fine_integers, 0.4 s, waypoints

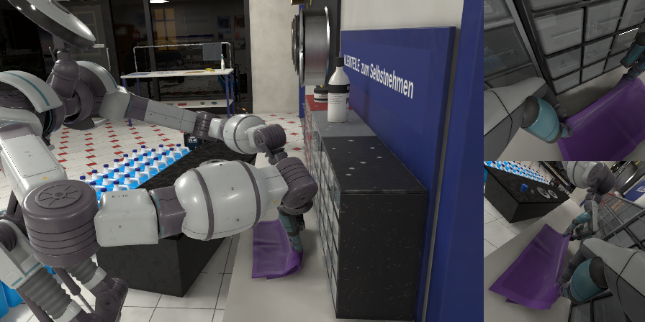R 795 -218 905, 15 5 -99, 1 100 5, 0, tips 18 49 153, 28 66 156, 9 56 78. L 772 0 879, -26 -33 -91, -96 15 22, 0, tips 22 -45 154, 26 -66 156, 9 -56 79. Camera 765 -1116 1422, -11 95 -31, 99 10 -5
79494,-21802,90473,163,29954,699,0,1804,4915,15289,2771,6618,15573,879,5593,7837,77229,19,87918,18048,-20242,1025,0,2203,-4484,15445,2623,-6576,15556,889,-5601,7855

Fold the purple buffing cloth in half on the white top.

79375,-21682,91420,157,30067,651,0,2413,7074,14475,2874,4313,14645,882,5596,7829,77266,68,88289,18084,-20253,873,25,2354,-7126,14447,2871,-4192,14597,892,-5522,7917
